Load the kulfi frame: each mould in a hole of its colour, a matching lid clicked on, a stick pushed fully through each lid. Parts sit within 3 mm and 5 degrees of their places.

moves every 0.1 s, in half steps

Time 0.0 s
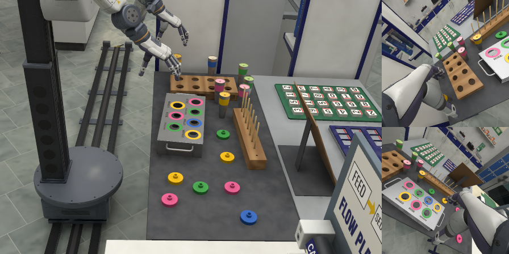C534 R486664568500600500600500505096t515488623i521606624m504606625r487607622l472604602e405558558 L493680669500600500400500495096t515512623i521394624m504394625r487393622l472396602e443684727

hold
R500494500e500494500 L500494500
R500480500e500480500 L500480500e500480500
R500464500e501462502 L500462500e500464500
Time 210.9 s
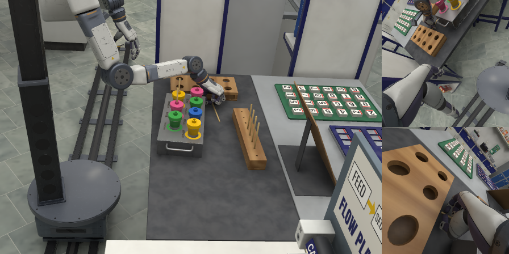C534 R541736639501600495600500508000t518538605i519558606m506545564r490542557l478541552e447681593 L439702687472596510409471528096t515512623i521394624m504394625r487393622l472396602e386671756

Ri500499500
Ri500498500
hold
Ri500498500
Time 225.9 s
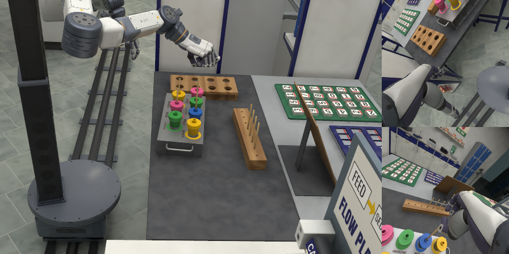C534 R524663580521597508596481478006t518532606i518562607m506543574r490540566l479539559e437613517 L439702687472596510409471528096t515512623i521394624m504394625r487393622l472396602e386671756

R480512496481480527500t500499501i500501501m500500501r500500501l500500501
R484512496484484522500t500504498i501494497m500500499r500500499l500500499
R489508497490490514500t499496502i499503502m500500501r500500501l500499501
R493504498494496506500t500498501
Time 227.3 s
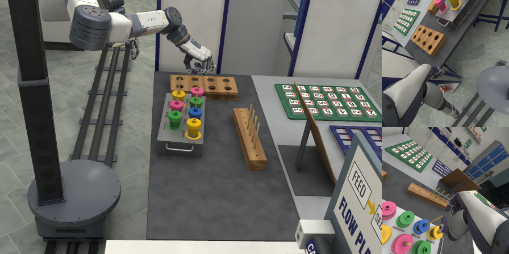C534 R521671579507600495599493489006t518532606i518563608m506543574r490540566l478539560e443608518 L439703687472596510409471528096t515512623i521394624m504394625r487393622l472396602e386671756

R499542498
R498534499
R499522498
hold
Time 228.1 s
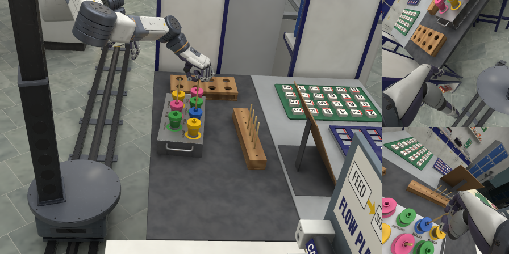C534 R521677579508600495599492489000t518536606i519559608m506543574r490540566l478539560e446605519 L439702687472596510409471528096t515512623i521394624m504394625r487393622l472396602e386671756

Ri501495500
Ri500495500
Rt500501500i500495500
Rt500502498i500495497r500500499
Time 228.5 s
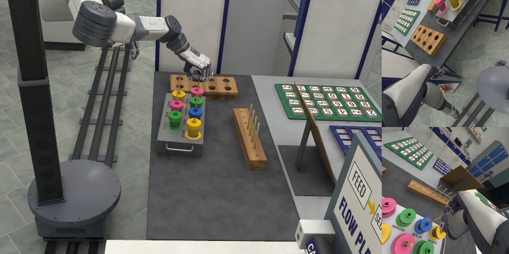C534 R521676579508600495599492489000t518536607i519554609m506543574r490540566l478539560e446605519 L439702687472596510409471528096t515512623i521394624m504394625r487393622l472396602e386671756

Rt502515490i503485489m500500497r500500497l501500498
Rt504524481i506478480
Rt504527479i506476478m500500497r500500497l501500497
Rt505528478i507474477m500500497r500500497l501500497
R499498496504500501500m500500497r500500497
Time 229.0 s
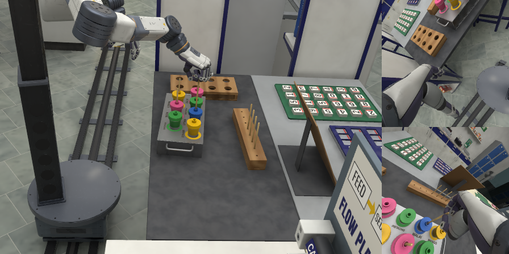C534 R521677579508600495599492489000t518538606i519554608m506543571r490540563l479539557e446605519 L439702687472596510409471528096t515512623i521394624m504394625r487393622l472396602e386671756

R500500492508500500500t505528477i507473476m500500497r500500497l500500498e465536490
R499502490508500500500m500500497r500500497l500500498
R498506494
R499510498i507473475m500500497r500501497l500501498
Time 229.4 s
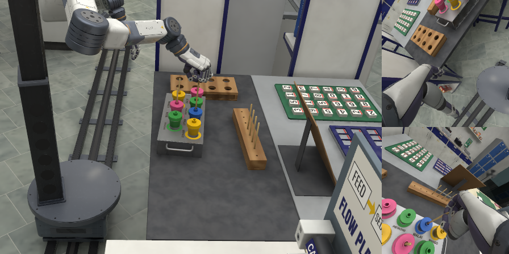C534 R521676577508600499599492489000t518539606i519554608m506543567r491540559l479539554e441610518 L439702687472596510409471528096t515512623i521394624m504394625r487393622l472396602e386671756

R500514500
R500518500m500500497l500501498
R499522498
R499532498m500501498r499501499l500501499
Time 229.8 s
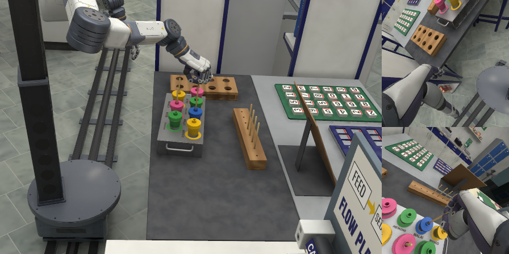C534 R521679578508600499599492489000t518539606i519554608m506543564r491541557l479540552e442609518 L439702687472596510409471528096t515512623i521394624m504394625r487393622l472396602e386671756

R498542499
R498548499
R499550498m500501500r500502499l500501499
R499550498
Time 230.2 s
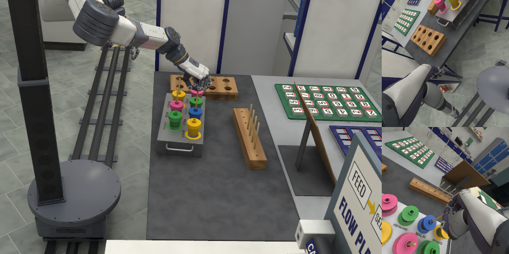C534 R521686578508600499599492489000t518539606i519554608m506545563r490542556l478541551e448603520 L439702687472596510409471528096t515512623i521394624m504394625r487393622l472396602e386671756

R499550498
R499546498e552466528
R498542499e545472524
R499528498e527484515
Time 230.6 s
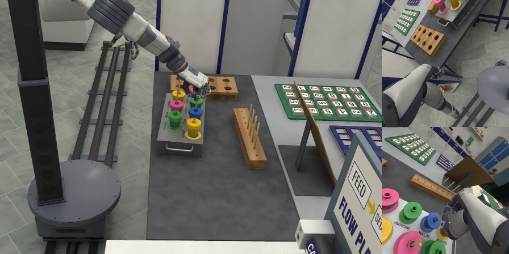C534 R521694578508600499599492489000t518539606i519554608m506545563r490543556l478542551e457597525 L439702687472596510409471528096t515512623i521394624m504394625r487393622l472396602e386671756

Re512494507
hold
hold
hold
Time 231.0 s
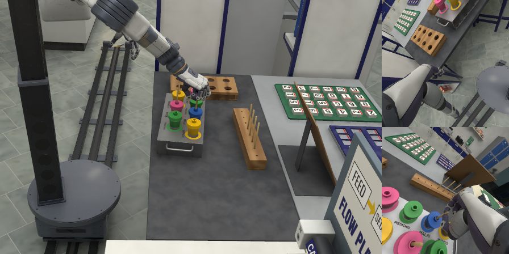C534 R521695578508600499599492489000t518539606i519554608m506545563r490543556l478542551e458596526 L439702687472596510409471528096t515512623i521394624m504394625r487393622l472396602e386671756

R500508500
R499510498e514494510
R499512498e516486510
Re516490512
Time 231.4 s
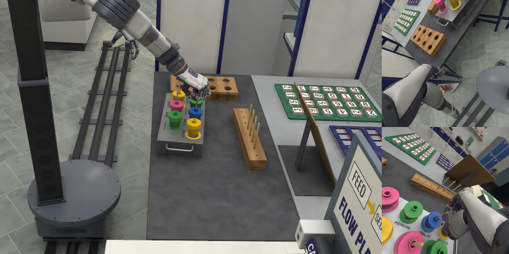C534 R521695578508600499599492489000t518539605i519554608m506545563r490543556l478542551e460595526 L439702687472596510409471528096t515512623i521394624m504394625r487393622l472396602e386671756

R499514498
hold
Rt504526478
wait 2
R499506496
